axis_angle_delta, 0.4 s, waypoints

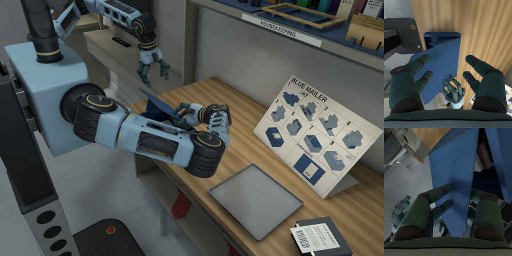R 449 -55 996, -19 90 -40, -64 -42 -64, 3, tips 18 4 128, 19 23 130, -19 22 130, -19 2 128. L 436 85 1098, 15 -6 -99, 99 -5 15, 63, tips 18 40 131, 19 -40 131, -19 -39 131, -19 39 131. Base. Camera -96 -807 1642, 51 61 -61, 79 -61 4

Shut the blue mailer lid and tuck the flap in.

right position: 0.0 -0.1 -0.2; rotation: -0.53 0.77 0.37 0.4; gripper: 0.0; thumb: 0.0 1.0 -0.5; index: 0.0 -2.2 -1.0; middle: 0.0 -2.1 -1.0; ring: 0.0 1.4 -0.9
left position: 0.4 -7.6 -0.8; rotation: 0.89 0.21 0.41 3.0; thumb: 0.0 0.0 0.0; index: 0.0 0.0 0.0; middle: 0.0 0.0 0.0; ring: 0.0 0.0 0.0
base: 0.0 0.0 0.0
